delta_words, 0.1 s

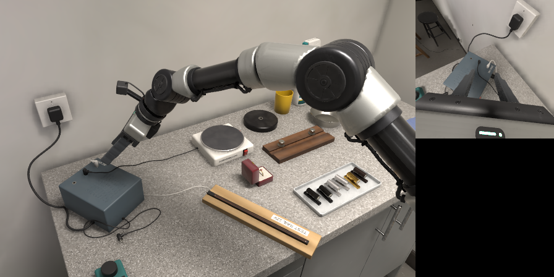R -248 554 704, -64 76 13, 17 -2 98, 59. Camera 713, 0 59 81, 100 -1 0

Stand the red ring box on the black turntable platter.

R right 67 down 1 away 11 ccw 7 tipright 2 open 27
